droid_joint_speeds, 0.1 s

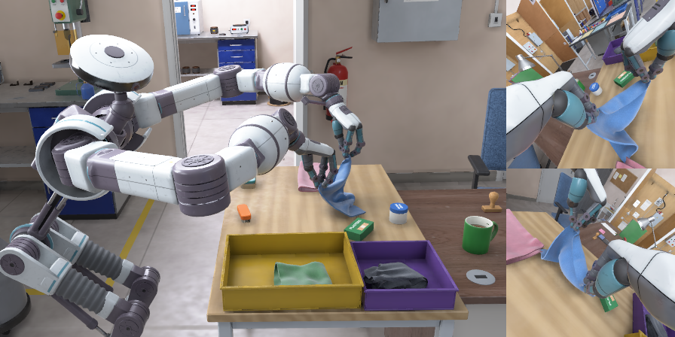R joints 133 41 -92 112 56 -66 63, 794 -37 133, 14 4 -99, 95 27 14, 0, tips 20 44 155, 31 61 154, 6 61 154. L joints 137 41 -94 83 105 -52 -11, 900 111 172, 6 -7 -100, -63 77 -9, 0, tips 21 -49 153, 33 -56 153, 6 -66 154. Torso joints 278. Base. Camera 621 -1490 757, -3 93 -37, 100 2 -3

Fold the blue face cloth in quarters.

[0.04, 0.10, 0.08, -0.11, 0.31, 0.22, -0.53, 1.00, 0.000, 0.000, 0.000, 0.000, 0.000, 0.000, 0.000, 0.000, 0.000, 0.12, 0.12, -0.03, 0.22, -0.17, 0.02, 0.31, 1.00, 0.000, 0.000, 0.000, 0.000, 0.000, 0.000, 0.000, 0.000, 0.000, 0.000, 0.000, 0.000, 0.00]
